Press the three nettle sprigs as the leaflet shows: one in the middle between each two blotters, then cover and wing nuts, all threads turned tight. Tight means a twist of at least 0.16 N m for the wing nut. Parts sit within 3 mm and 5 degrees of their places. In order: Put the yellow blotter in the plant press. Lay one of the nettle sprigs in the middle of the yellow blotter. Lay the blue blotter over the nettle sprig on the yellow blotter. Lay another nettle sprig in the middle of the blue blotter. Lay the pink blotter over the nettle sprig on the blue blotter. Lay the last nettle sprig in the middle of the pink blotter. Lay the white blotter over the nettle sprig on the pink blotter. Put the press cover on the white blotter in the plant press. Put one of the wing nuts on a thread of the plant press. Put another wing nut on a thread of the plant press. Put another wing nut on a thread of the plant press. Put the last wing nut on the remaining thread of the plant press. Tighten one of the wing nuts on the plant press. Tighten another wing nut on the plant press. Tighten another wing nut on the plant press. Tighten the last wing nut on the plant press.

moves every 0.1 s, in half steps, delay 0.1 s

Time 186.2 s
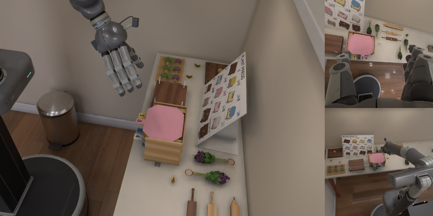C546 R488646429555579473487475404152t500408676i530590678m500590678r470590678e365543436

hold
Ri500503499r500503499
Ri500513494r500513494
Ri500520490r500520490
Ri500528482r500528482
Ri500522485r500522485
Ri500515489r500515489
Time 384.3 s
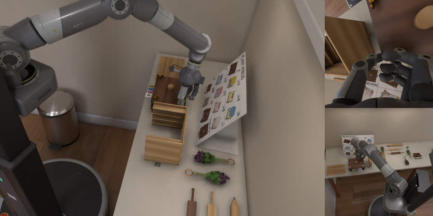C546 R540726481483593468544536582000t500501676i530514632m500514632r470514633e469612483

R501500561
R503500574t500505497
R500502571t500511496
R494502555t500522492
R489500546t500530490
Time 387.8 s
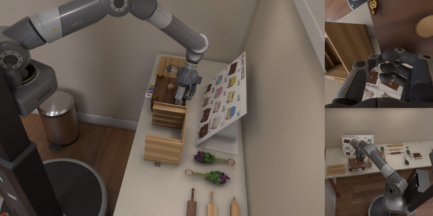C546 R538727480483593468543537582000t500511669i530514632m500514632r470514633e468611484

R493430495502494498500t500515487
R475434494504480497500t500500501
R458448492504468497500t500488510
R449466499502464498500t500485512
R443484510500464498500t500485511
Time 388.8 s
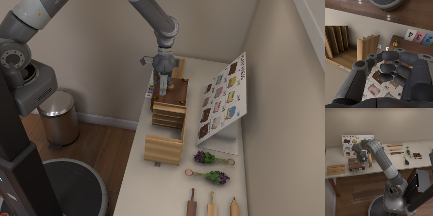C546 R516713482503594466496534594000t500502675i530514632m500514632r470514633e448579483

R460522516496474503500
R483510509498488502500
hold
hold
hold
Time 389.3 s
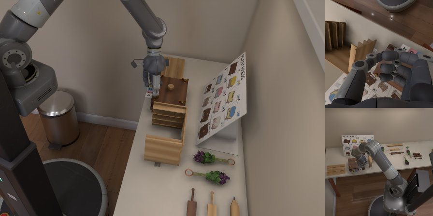C546 R509717485508593465480536591000t500500676i530514632m500514632r470514633e444577487

hold
hold
hold
R500500502
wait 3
R500522498
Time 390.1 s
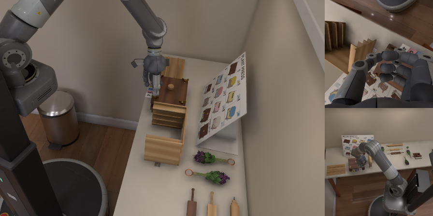C546 R509717486507593465481536591000t500500676i530514632m500514632r470514633e444577487

R500542498
R500542500
R496528503
R480514515
R466504529
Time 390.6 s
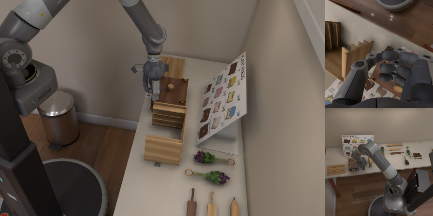C546 R509725486507593464481536591000t500500676i530514632m500514632r470514633e447582489

R478500540
R501500546
R528500536t500502499
R547500519
R553500492t500503499
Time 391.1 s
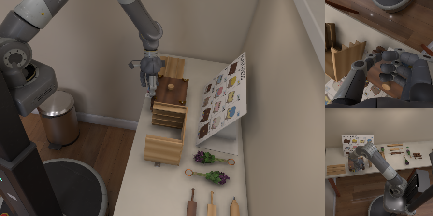C546 R507726495507593464481536591000t500498677i530514632m500514632r470514633e446584494

R550500470t500502499
R528502454
R500502447t500498501
R472500460t500497502
R452500479t500496502
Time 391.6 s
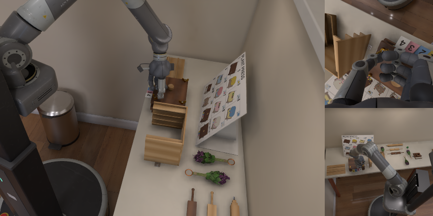C546 R515726488507593465481536591000t500503674i530514632m500514632r470514633e450586490

R448500504
R451500527t500498501
R474500542
R501500546t500501499
R530502536t500503498
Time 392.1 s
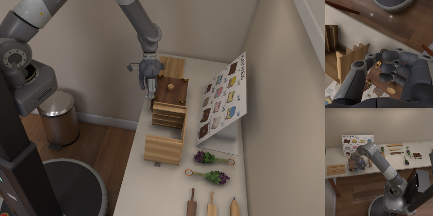C546 R504726490507593465481536591000t500497677i530514632m500514632r470514633e445582492

R547500519
R552500494t500504498
R550500470
R527502452
R500502447t500498501
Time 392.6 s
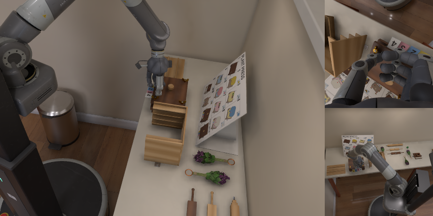C546 R514726494507593464481536591000t500503674i530514632m500514632r470514633e449587492

R472500460t500497502
R452500479
R448500504t500496502
R453502525t500498501
R474500542
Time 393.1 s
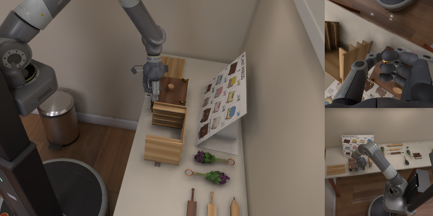C546 R509726486507593465481536591000t500500676i530514632m500514632r470514633e447582490

R501500548t500502499
R528500536
R545500518t500504498
R551500492t500504498
R550500470t500503499
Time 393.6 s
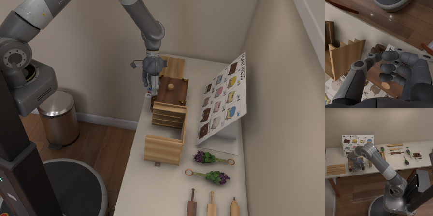C546 R509726496507593464481536591000t500499677i530514632m500514632r470514633e447586494

R530502453
R500502447
R472502458t500497502
R452500477t500496502e476476503
R448500504
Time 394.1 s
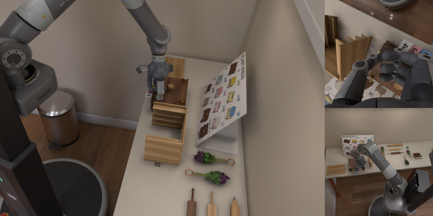C546 R513726487507593465481536591000t500503675i530514632m500514632r470514633e450585489

R453500527t500498501
R474500542
R501500546
R528502536t500503498
R545502518
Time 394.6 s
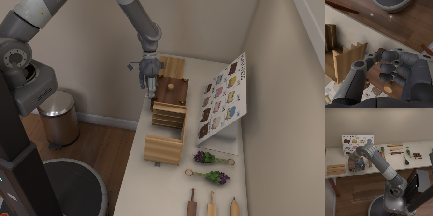C546 R505726493507593465481536591000t500497678i530514632m500514632r470514633e445583494

R551500492t500504498
R550500470t500502499
R528502454
R500502447
R472500460t500497501
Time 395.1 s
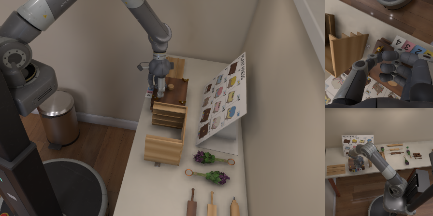C546 R515726491507593465480536591000t500503674i530514632m500514632r470514633e450587492

R454500476
R453500499t500496502
R462500520
R481500537
R495500549t500502499
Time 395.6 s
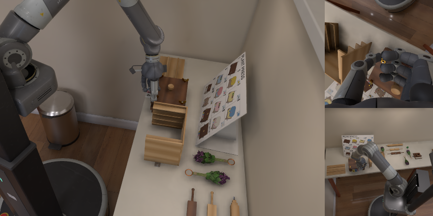C546 R507726487508593465481536591000t500497677i530514632m500514632r470514633e446583491

R499502563
R504502570t500513495
R505500560t500519494
R506500544t500530490
Rt500537486
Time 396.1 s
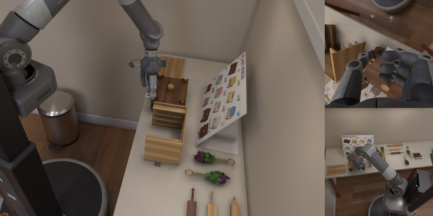C546 R505726496506593463483538591020t500471685i530514632m500514632r470514633e445586496

Rt500541485
R508500529t500544482
R506500499t500546481
R503500465t500548478
R501500449t500543478
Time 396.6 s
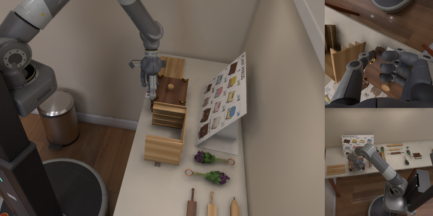C546 R505726494506593463483537591012t500479683i530514632m500514632r470514633e445585495

R499494450t500534479
R496466470t500524483
R499440496502500500500t500516488
R509442535502506498500t500501500
R518456570501512496500t500488510
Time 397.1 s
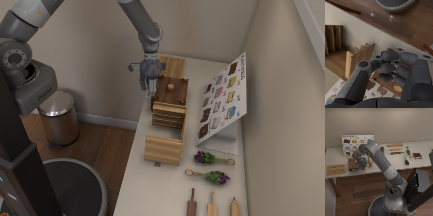C546 R505722484507593465481536591000t500520662i530514632m500514632r470514633e443577488

R526468591499516496500t500488509
R526476593500520498500t500485510
R528492593500524500500t500485509
R528508595500526502500
R520526596501528504500t500492504
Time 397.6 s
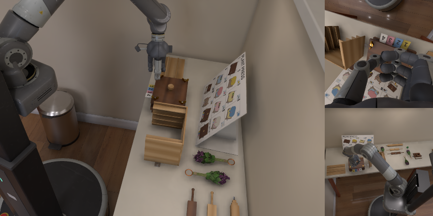C546 R511712505505594465495535593000t500511670i530514632m500514632r470514633e443583496

R513536587499526504500
R508544551500514502500
R502546516502504500500
R500538498
R498528500
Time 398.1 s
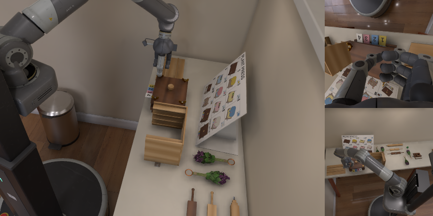C546 R515721525495593464513537592000t500501676i530514632m500514632r470514633e450602505

R482516515
R468504529
R478498540
R499498547
R526500539
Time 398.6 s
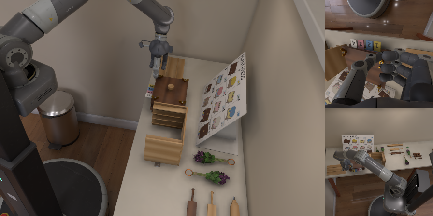C546 R511726529495593465513536592000t500499676i530514632m500514632r470514633e448604508

R543502518
R551502488500500500500
R546500469t500503499
R528500454
R502504445t500499501
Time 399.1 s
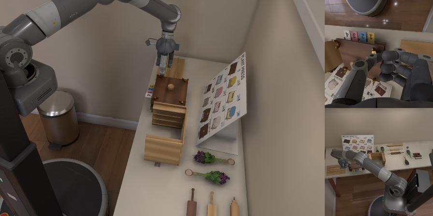C546 R520725534495593464513536592000t500502675i530514632m500514632r470514633e453613508

R475502457t500497502
R456500478t500496502
R449500508
R454500529t500496501
R472500545
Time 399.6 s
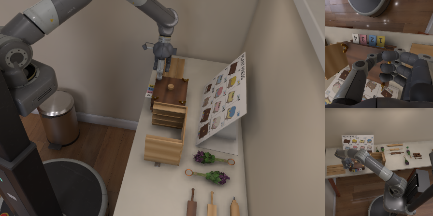C546 R514726526495593465513536592000t500500676i530514632m500514632r470514633e450604506

R497500551
R524502539t500502499
R543502518t500504499
R549500491t500504498
R546500469t500504498
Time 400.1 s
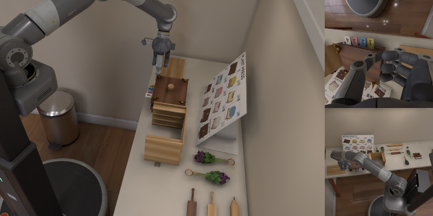C546 R515726536495593464513536592000t500497677i530514632m500514632r470514633e450612509

R529502451t500502499
R504504445
R474502459
R454500478t500497502
R448500506
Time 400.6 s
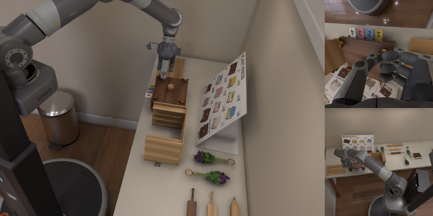C546 R519726526495593465513536592000t500503674i530514632m500514632r470514633e453608505

R454500529t500497502
R472500546t500498501
R495500551
R524500539t500502499
R543500518
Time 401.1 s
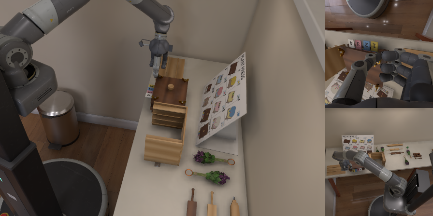C546 R511726533495593464513536592000t500497678i530514632m500514632r470514633e448607509

R551500490t500504498
R546500469
R529502451t500502499
R502504445
R474502459t500498501
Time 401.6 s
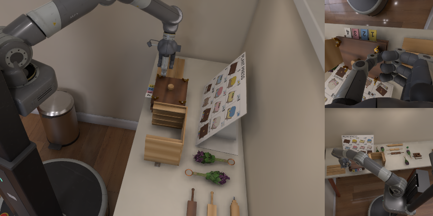C546 R521726531495593464513536592000t500503675i530514632m500514632r470514633e453613507

R454500478t500497501
R449500508t500496502
R454500529
R472502545t500498501
R497500549
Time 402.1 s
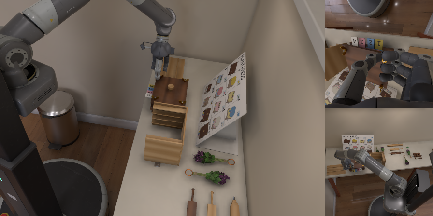C546 R513726527495593465513536593000t500499676i530514632m500514632r470514633e449604507

R524500539t500502499
R543500520
R549502491t500504498
R546500469t500504498
R527502452t500502499
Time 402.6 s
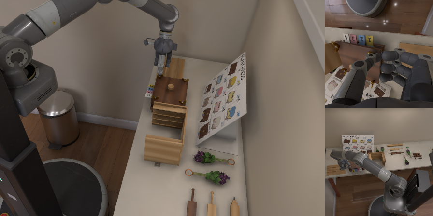C546 R516726536495593464513536592000t500498677i530514632m500514632r470514633e452613509

R502504445
R474502457t500498501
R456500478t500497502
R454500503t500496502
R463500524
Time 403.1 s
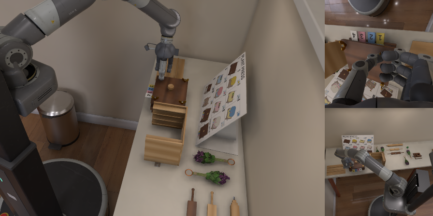C546 R517726525495593465513536593000t500503675i530514632m500514632r470514633e452606505

R480500539t500498501
R495502551
R500502569t500505497
R501502579t500507497
R499502565t500517494
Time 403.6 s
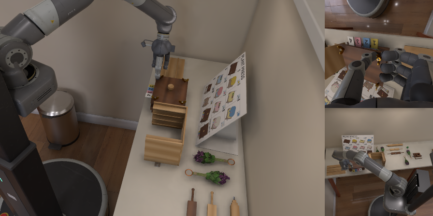C546 R514726533495593463514537592011t500480683i530514632m500514632r470514633e450610509

Rt500527492
Rt500537489
Rt500541487
R494500525t500545485
R484498488t500548482
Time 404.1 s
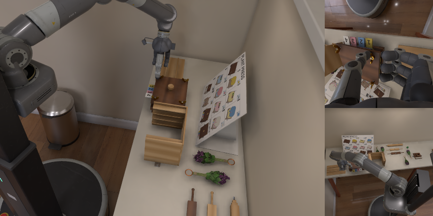C546 R514727537495593463514537592026t500465686i530514632m500514632r470514633e450614511

R478500459t500550480
R484500486t500544479
R491500536t500534480
R498498569t500533479
R500498583t500534479
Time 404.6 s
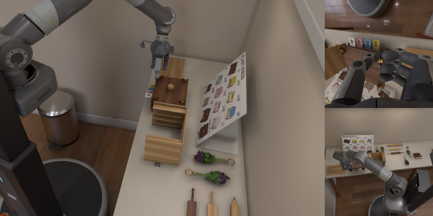C546 R512727530495593463514537592000t500492679i530514632m500514632r470514633e449608509

R499500573t500542475
R497500561t500546475
R494500555t500549473
Rt500552471
R493500548t500551472
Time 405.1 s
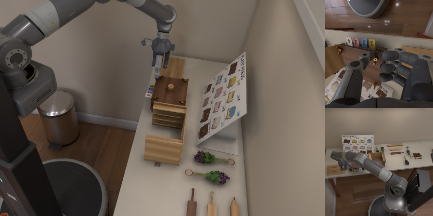C546 R513727534494592462514538591014t500477684i530514632m500514632r470514633e450613510

R492500513t500553470
R490500475t500551471
R492498457t500546472
R494492458t500534475
R497464478t500524480
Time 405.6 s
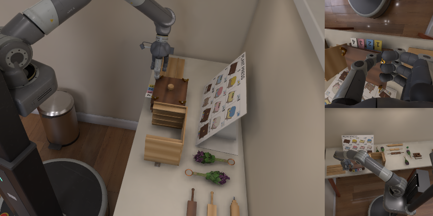C546 R512727528495593463513537592000t500500675i530514632m500514632r470514633e449605507

R503436493t500518484
R525434488504500499500t500508492
R550450468506500501500t500491509
R563460458506500501500t500485512
R557466461506500501500t500484513
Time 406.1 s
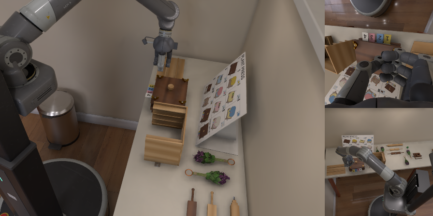C546 R515715521496594466513534593000t500525658i530514632m500515632r470514633e449595500

R531478479t500485510
Rt500487508
R498500502t500490506
R498500502
R500500500 B501500500
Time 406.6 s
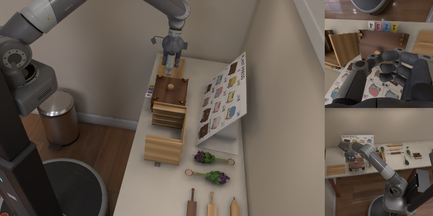C546 R525709515495595470513531594000t500503674i530514632m500514632r470514633e453595495

B510500500
B524500500
B537500500
B542500500
B536500500
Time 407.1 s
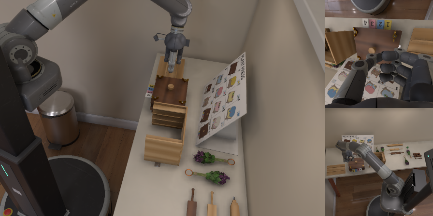C546 R529709523495595470513531594000t500500676i530514632m500514632r470514633e457595504

B522500499
hold
hold
hold
hold
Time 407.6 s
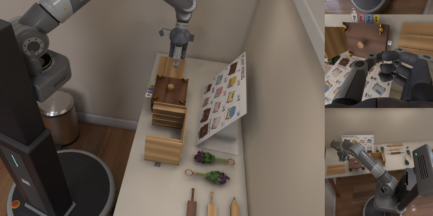C546 R534710533495595469513531594000t500500676i530514632m500514632r470514633e462595513

hold
hold
hold
R527512476498500500500
R554524452494500499500
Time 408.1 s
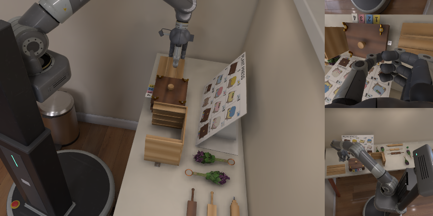C546 R534709533495595469513531594000t500500676i530514632m500514632r470514633e462595513

R562536442494500499500
R555536449494500501500
R532522469
hold
R500498500
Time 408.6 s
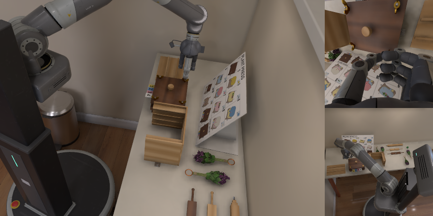C546 R547717520494593465513536592000t500500676i530514632m500514632r470514633e470607511

R498498500500500498500
hold
hold
R500520502
R500540502
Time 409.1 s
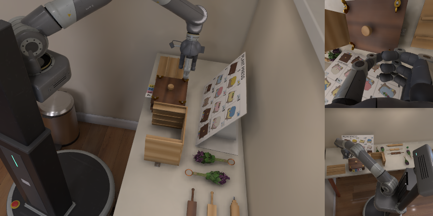C546 R547717520495593464513536592000t500500676i530514632m500514632r470514633e470606511

R500542500
R498528502
R482514515
R468506529
R478500542
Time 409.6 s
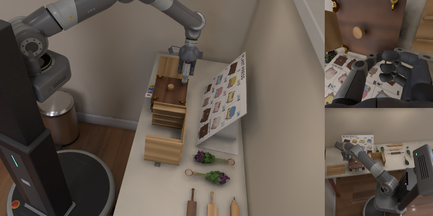C546 R545726522495593464513536592000t500500676i530514632m500514632r470514633e471611512

R499500549
R526500539t500502499
R545500518
R549500489t500503499
R544500467
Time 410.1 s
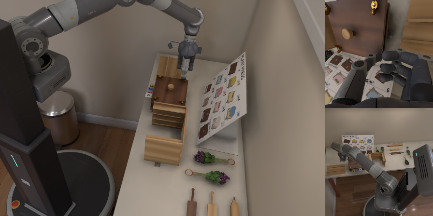C546 R547726531495593464513536592000t500498677i530514632m500514632r470514633e471619515

R527502452
R502504445
R474502457
R455500480t500497501
R449500510t500496501
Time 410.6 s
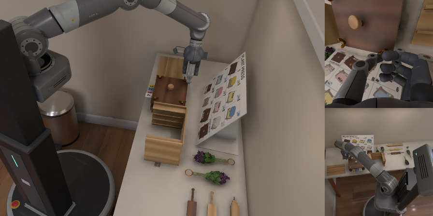C546 R551726521495593465513536592000t500503675i530514632m500514632r470514633e474616511

R454500531t500496501
R474500546t500498501
R499500551
R526500539
R543500518t500503499
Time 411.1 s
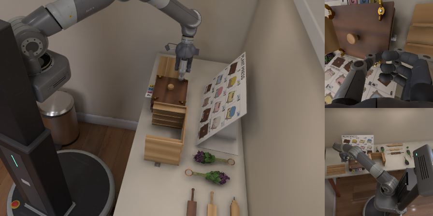C546 R543726529495593464513536592000t500496677i530514632m500514632r470514633e470613515

R549500489t500504498
R546500467t500505498
R527502450
R502504445
R474502459t500498501
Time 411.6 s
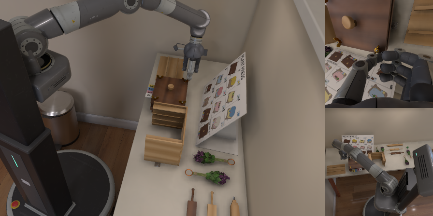C546 R553726526495593464513536592000t500503674i530514632m500514632r470514633e474622512

R455500480t500497502
R449500508t500496502
R454500531t500496502
R474500546
R497500551
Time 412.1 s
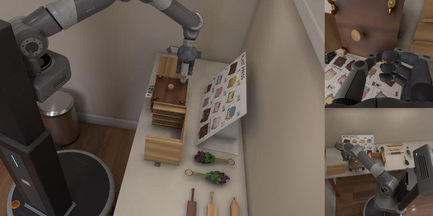C546 R545726522495593465513536592000t500500676i530514632m500514632r470514633e470610513

R524502539
R543500518t500503498
R549500489
R546500467t500504498
R527502450
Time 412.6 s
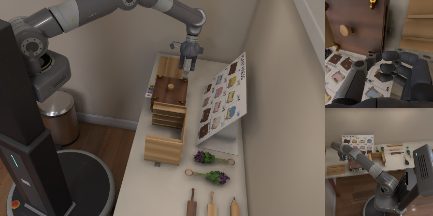C546 R550726531494593464513536592000t500500676i530514632m500514632r470514633e473621515

R502504445
R474502459t500497501
R455500480
R449500508t500496502
R454500529
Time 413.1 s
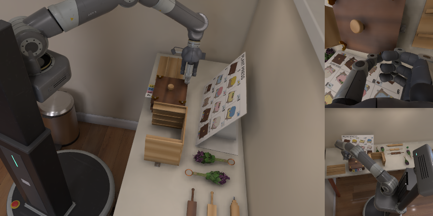C546 R548726521495593465513536592000t500502675i530514632m500514632r470514633e473613511

R474500546t500498501
R497500551
R524500539t500502499
R543500518t500503499
R549502491t500504498
